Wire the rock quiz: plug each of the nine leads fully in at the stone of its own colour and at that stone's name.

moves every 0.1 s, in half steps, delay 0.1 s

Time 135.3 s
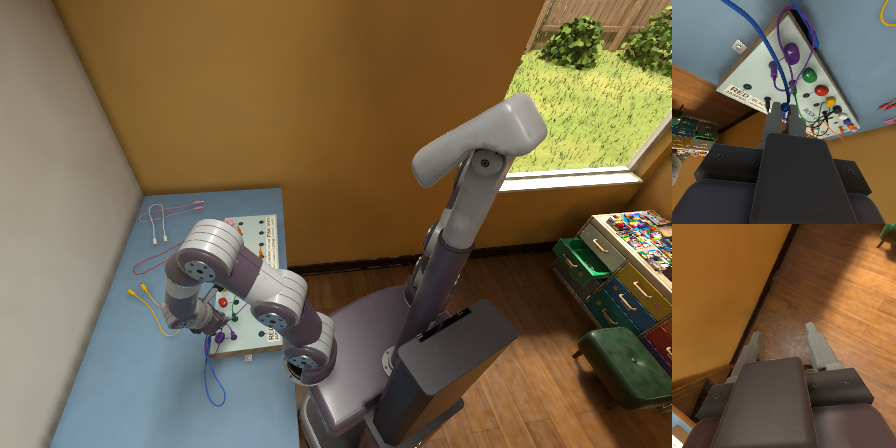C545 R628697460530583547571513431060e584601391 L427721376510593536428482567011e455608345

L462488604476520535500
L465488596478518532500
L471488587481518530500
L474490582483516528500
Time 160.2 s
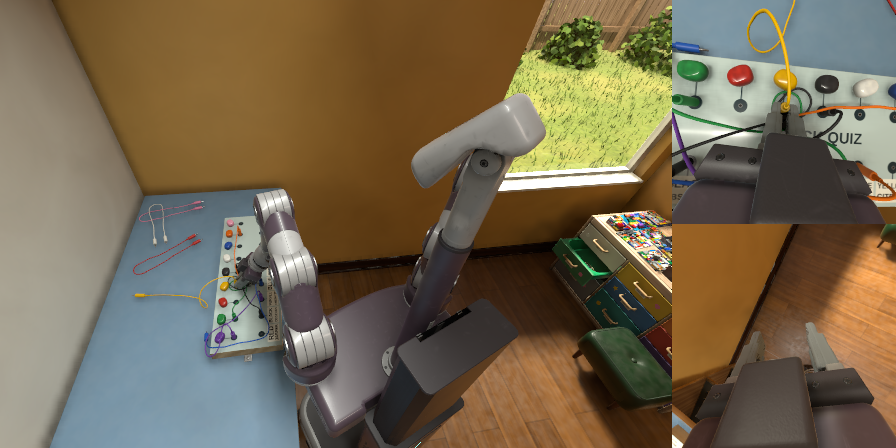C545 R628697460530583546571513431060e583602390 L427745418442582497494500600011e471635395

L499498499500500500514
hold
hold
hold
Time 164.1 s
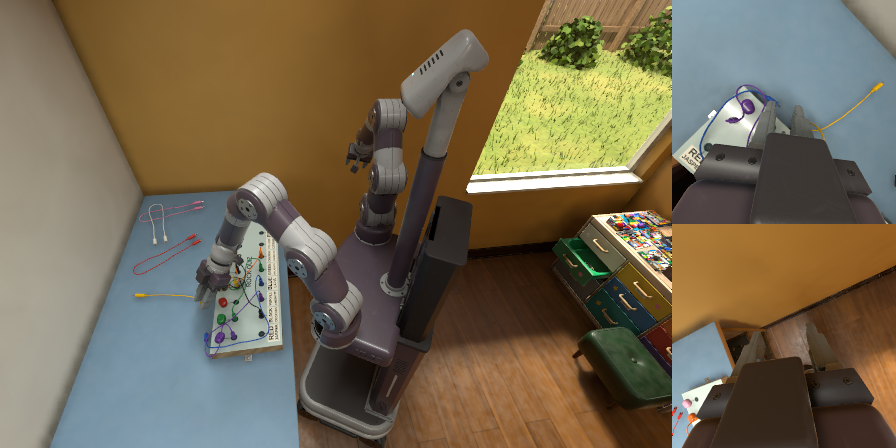C545 R533697539493584555599513492060e543602456 L411721383458582461431500573025e468616384

hold
hold
hold
L492500505512488499500
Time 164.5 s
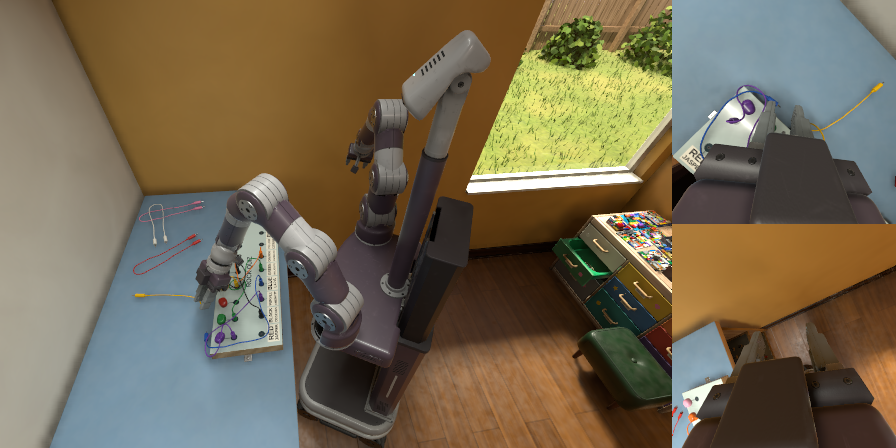C545 R533697539493583555599513492060e543602456 L411721382458582461432500573025e467617385

L483502509526474500500
L473506514540462499500
L469508517548454500500
L465508519552452502500
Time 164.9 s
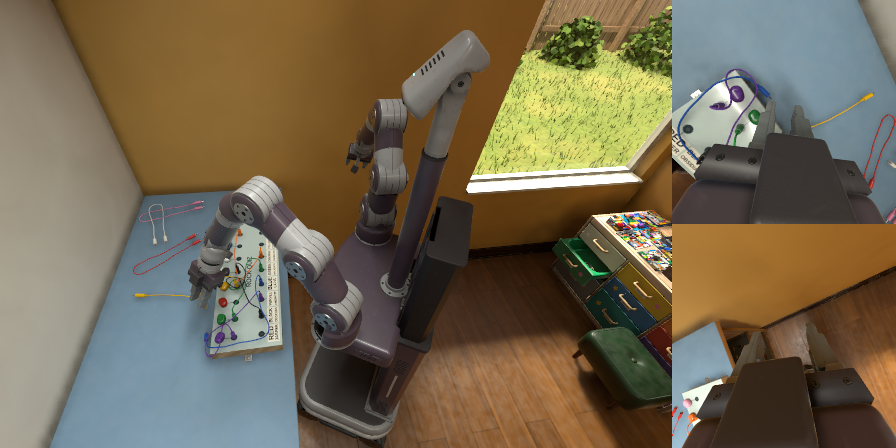C545 R533697539493583555599513492060e543602456 L405722386467590473416484551025e464617381

L464508521552452504500
L464510523553452506500
L464510523551452508510
L462510523549450510500
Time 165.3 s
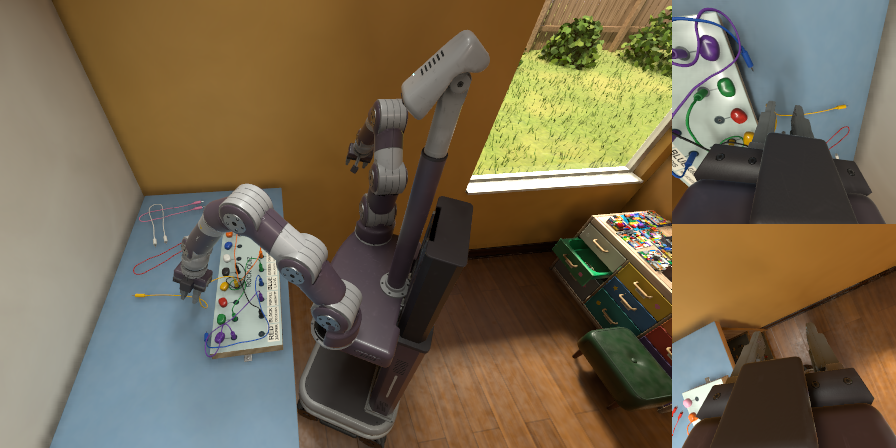C545 R533697539493583555599513492060e543602456 L397724391469595497405469510031e459619376

L460512525549448510516
L458512526547448510500
L458512526541446511511
L460512525537446513500
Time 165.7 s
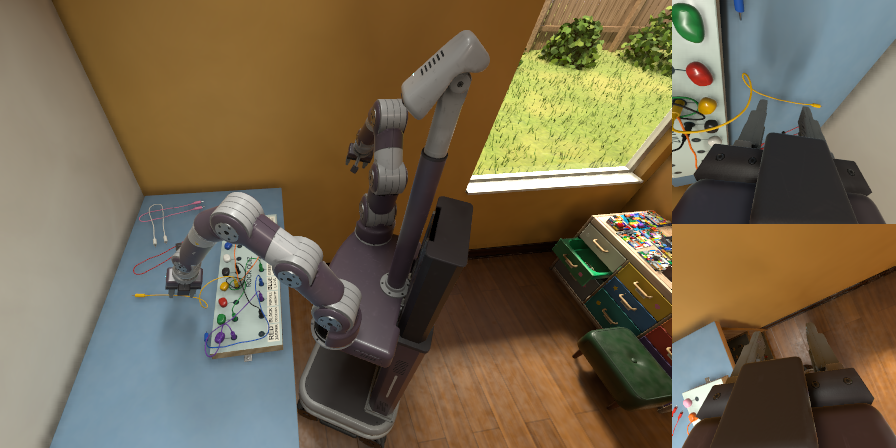C545 R533697539493583555599513492060e543602456 L388727396460591514413467463058e455623374

L462510529533448513500
L470508525525456514500
L474506520519464514500
L468508523522460522500
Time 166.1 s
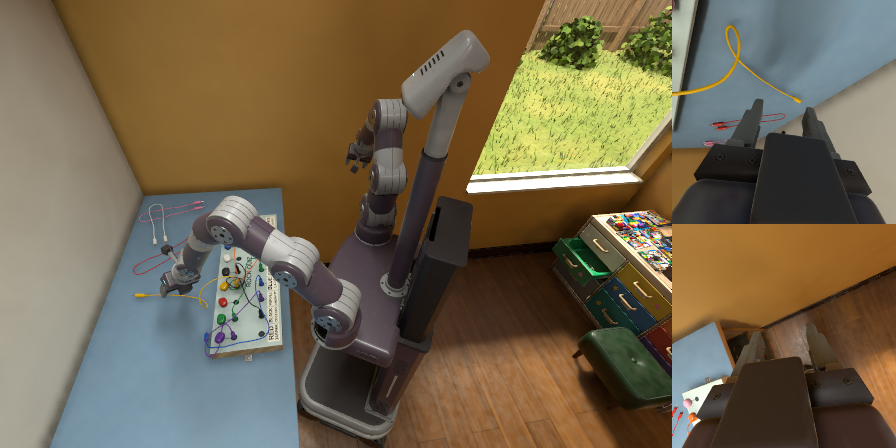C545 R533697539493583555599513492060e543602456 L380729400446583516434470431058e452627377

L460510525529452530503
L458510530533450533500
L456510530537452535500
L454512530539454529500
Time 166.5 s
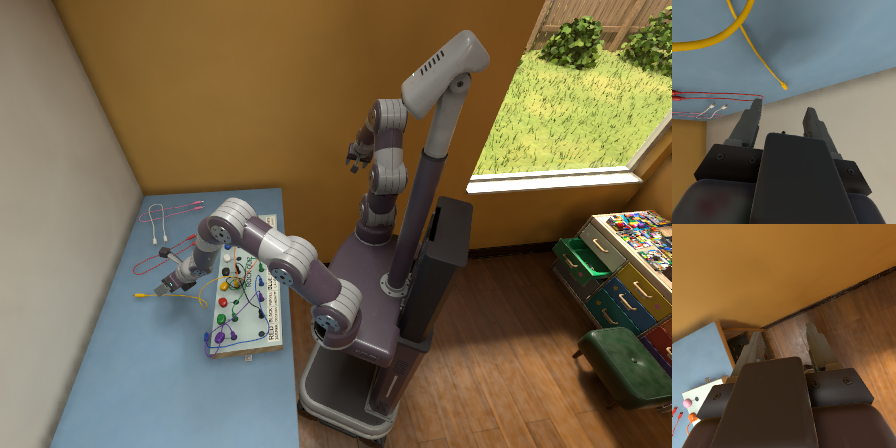C545 R533697539493583555599513492060e543602456 L371732406425566510468478408061e449636385

L456512530538456521500
L464508525531466511500
L476506520522476502500
L489500511514488499500
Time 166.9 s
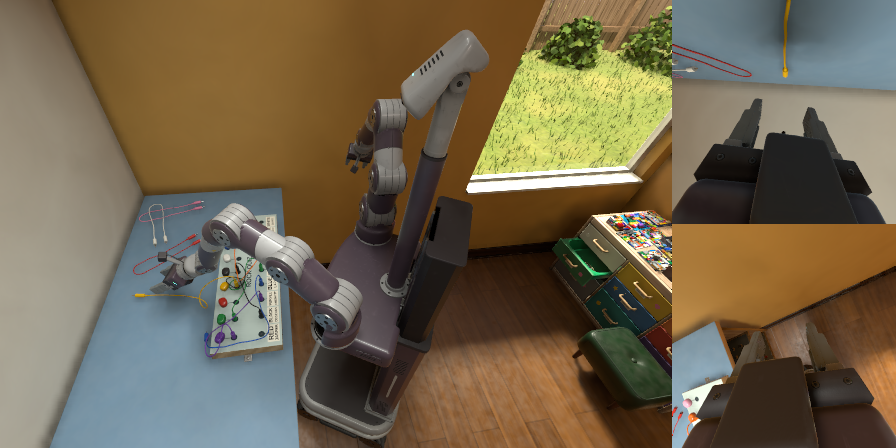C545 R533697539493583555599513492060e543602456 L363734411418557503495498400061e447645390

L498498504
hold
hold
L470510497500500496467
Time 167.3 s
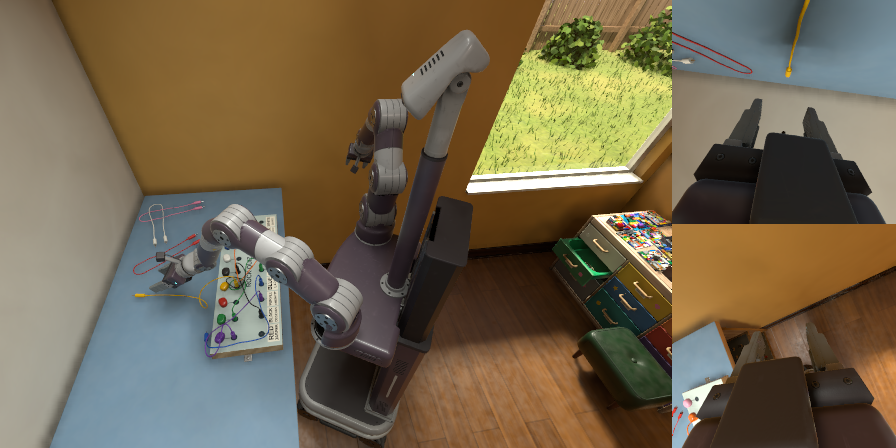C545 R533697539493583555599513492060e543602456 L363734412418557503496500400061e447645391

L437520495499498492500
L425528494499498490500
L429534494499498490500
L437546495501498490500
